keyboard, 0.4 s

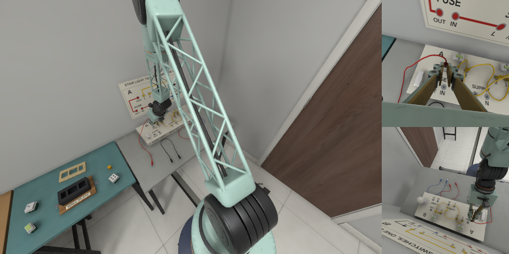R -317 709 795, -42 81 41, 69 -1 73, 11. Base. Camera 1631, 0 69 72, 100 0 0

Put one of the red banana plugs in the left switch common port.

> a4 f17 w12 i1 x11
